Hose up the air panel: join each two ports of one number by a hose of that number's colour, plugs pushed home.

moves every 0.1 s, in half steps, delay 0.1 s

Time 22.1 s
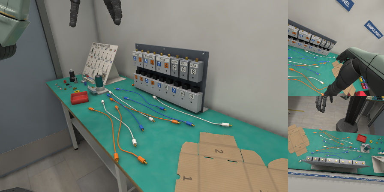C524 R461500400500600500597500523115t519487648i527625649m505626650r484626645e383512385

hold
Rm500498500
Ri497500500m500477498r500488501
Ri495500500m501448482r500451492
Ri493500499m502435455r502429465
Rm502451449r503438437
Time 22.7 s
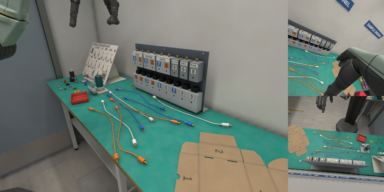C524 R461500400500600500597500523093t519487648i523624649m506575632r483579637e383512385

Rm502478462r503470443
Rm501495484
Rm501498492r500500491
Rm500499494r500500498
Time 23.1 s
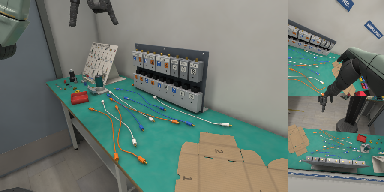C524 R461500400500600500597500523081t520487647i520621650m508553595r486549581e383512385

B504500500
Rm500500498 B513500500
B526500500
B537500500
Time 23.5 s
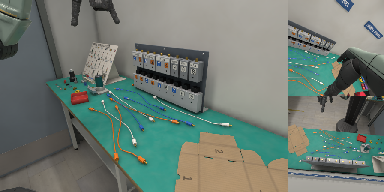C524 R465499401501600500597499523080t520487647i520621650m508552589r486549580e388512386

B546500500
B551500500
B553500500
B551500500
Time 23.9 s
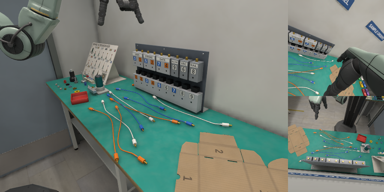C524 R485500406500600500597500523080t520487647i520621650m508552589r486549580e403512390

B546500500
B537500500
B526500500
B513500500
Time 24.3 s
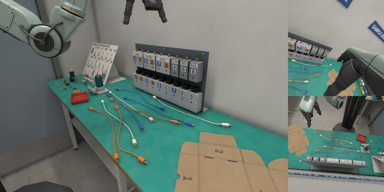C524 R504500410500600500597500523080t520487647i520621650m508552589r486549580e423512395

hold
hold
hold
hold
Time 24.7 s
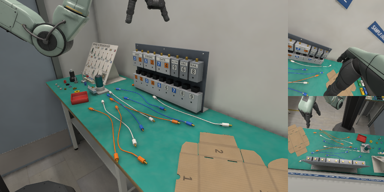C524 R504499410500600500597500523080t520487647i520621650m508552589r486549580e426512395

hold
hold
hold
hold
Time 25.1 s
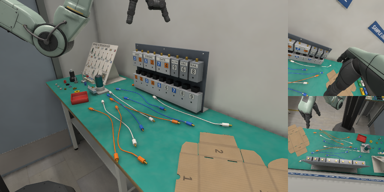C524 R504500410500600500597500523080t520487647i520621650m508552589r486549580e426512396

R500504500
R502514501e500514500
R500526500e502526501
R500536500e500538500
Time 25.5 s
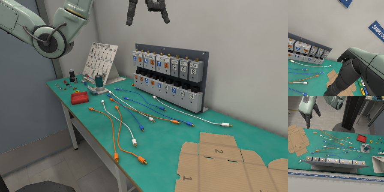C524 R504503410500600500597500523080t520487647i520621650m508552589r486549580e426515396

R500544500e498544499
R500552500e496548500
R500550500e496546500
R500540500e500540500
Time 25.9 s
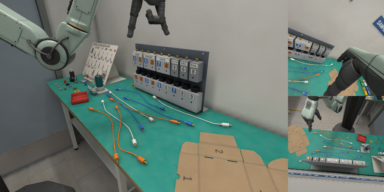C524 R504512410500600500597500523080t520487647i520621650m508552589r486549580e426523395

R500538500e502540501
R500542500e500542500
R500544500e498542499
R500538500e500538500
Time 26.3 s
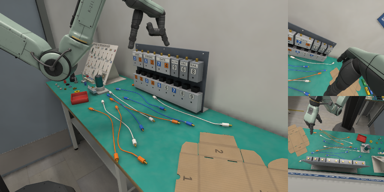C524 R504523410500600500597500523080t520487647i520621650m508552589r486549580e425535395

R500536500e500538500
R500536500e500538500
R500538500e500540500
R500540500e500540500
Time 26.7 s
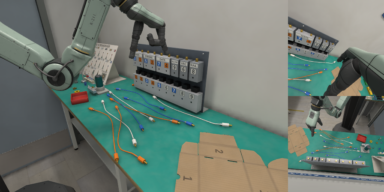C524 R504530410500600500597500523080t520487647i520621650m508552589r486549580e425541395

R500538500e500540500
R500536500e502538501
R500528500e506534500
R500516500e506522500
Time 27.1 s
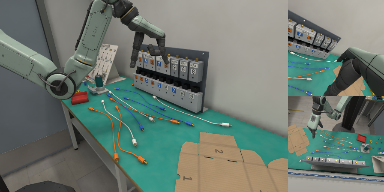C524 R505539410500600500597500523080t520487647i520621650m508552589r486549580e426551395

hold
R498500499
hold
hold
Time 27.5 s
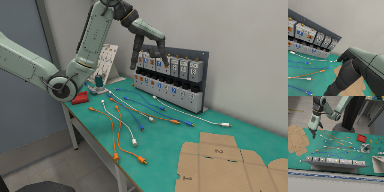C524 R504539410500600500597500523080t520487647i520621650m508552589r486549580e426552395

hold
R495510513502498501500t500503501i499498500
R488522527505494504500t500506501i500495500
R479536545509488505500t500509501i500492500
R473548560512484507500t500510501i500495499
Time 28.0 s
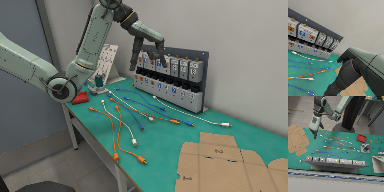C524 R503542413499600502597501525075t520489648i520615651m508552589r486549580e425554396

R470554570514484507500t500510500
R468556574514484509500t500511500i500496499
R468556574514482509500t500510500i500493500
R468556574514482507500t500509499i500490496
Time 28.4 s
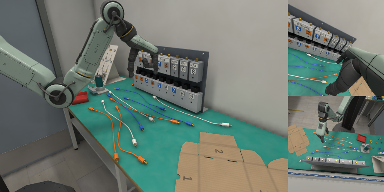C524 R495555430491599511592504539057t520504649i520608650m508552589r486549580e417562400

R466558573514482507500t500509493i500490491
R467558571514482509500t501510487i501490486
R469556572514484509500t501510484i502491484
R471556572516484508500t501506487i502491488
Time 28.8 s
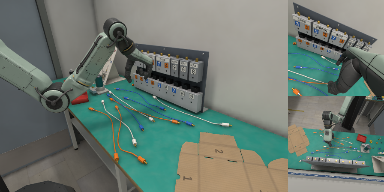C524 R488567447483597519585505552037t520517640i520594639m508552589r486549580e409568404

R468558574516482508500t501506491i502491494
R466558573514482509500t501508496i501490499
R468558574514484509500t501510498i501495500
R469558572514484507500t500507500i500499500
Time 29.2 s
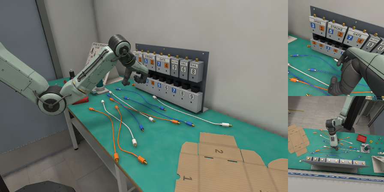C524 R481578462474593526578505562024t522524629i523584630m508552589r486549580e405571406

R469560572514482507500t500501499i500496498m500500499r500500498
R472562569514484507500t500497500i500498500m500501500r500500499
R476566557514486507500t501500500
R481566546512486507500t501503500m500500501r500500501
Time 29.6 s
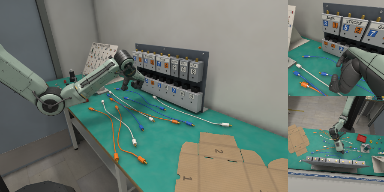C524 R474591478464588531569503572017t522529628i523579629m508552589r486549579e401573409

R489552530509492503500
R494536515t500507498i501493498m500500498r500500499
R498520506t500501500i500500501m499500500r501500500
R500506500500500500500i500501500m500500501
